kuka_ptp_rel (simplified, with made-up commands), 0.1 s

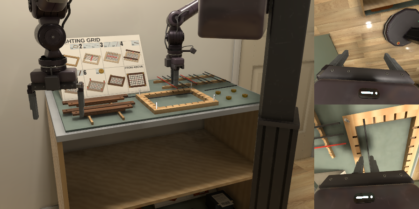R joints 77 80 -110 110 -59 -13 77, 347 -383 80, 0 0 -100, -64 77 0, 19. L joints 107 60 -128 103 -65 3 -111, 449 329 162, 0 0 -100, -88 -47 0, 110. Torso joints 830. Base. Camera -87 990 463, 34 -88 -32, -94 -35 0

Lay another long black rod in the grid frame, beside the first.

R: PTP_REL {A1 -0.19, A2 1.16, A3 0.95, A4 -2.30, A5 -0.26, A6 1.41, A7 4.81}
